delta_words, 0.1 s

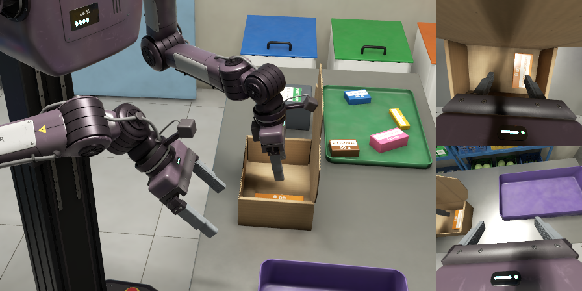R -7 715 874, 70 71 -8, -11 0 -99, 110. L 138 845 1179, 20 98 0, -13 2 -99, 68. Base. Camera 944, 0 56 83, 100 0 0

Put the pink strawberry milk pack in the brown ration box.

R away 1 tipaway 0 L right 8 up 6 away 60 tipaway 3 cw 2 tipleft 1 open 16 B500500500
